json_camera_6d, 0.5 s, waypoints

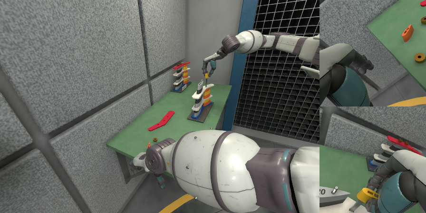R 364 -242 1070, 3 85 52, -54 -43 73, 8, tips 22 45 152, 34 74 154, 9 73 153. L -48 302 616, 9 87 48, 80 23 -56, 119, tips 21 14 152, 34 -128 154, 9 -130 155. Base. Camera 1422, -8 -87 -49
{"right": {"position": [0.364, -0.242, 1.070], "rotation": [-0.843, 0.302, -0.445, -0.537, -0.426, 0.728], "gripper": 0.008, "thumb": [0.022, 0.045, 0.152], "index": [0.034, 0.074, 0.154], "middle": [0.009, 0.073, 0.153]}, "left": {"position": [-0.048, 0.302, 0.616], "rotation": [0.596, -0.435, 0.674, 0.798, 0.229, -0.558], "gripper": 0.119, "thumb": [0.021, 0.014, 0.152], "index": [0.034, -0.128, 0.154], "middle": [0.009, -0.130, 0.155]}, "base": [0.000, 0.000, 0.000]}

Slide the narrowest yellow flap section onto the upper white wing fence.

{"right": {"position": [0.365, -0.231, 1.077], "rotation": [-0.843, 0.301, -0.445, -0.537, -0.427, 0.728], "gripper": 0.000, "thumb": [0.025, 0.076, 0.139], "index": [0.030, 0.055, 0.146], "middle": [0.008, 0.060, 0.147]}, "left": {"position": [-0.048, 0.302, 0.616], "rotation": [0.596, -0.435, 0.675, 0.798, 0.229, -0.557], "gripper": 0.119, "thumb": [0.022, 0.014, 0.152], "index": [0.034, -0.130, 0.154], "middle": [0.009, -0.131, 0.155]}, "base": [0.000, 0.000, 0.000]}
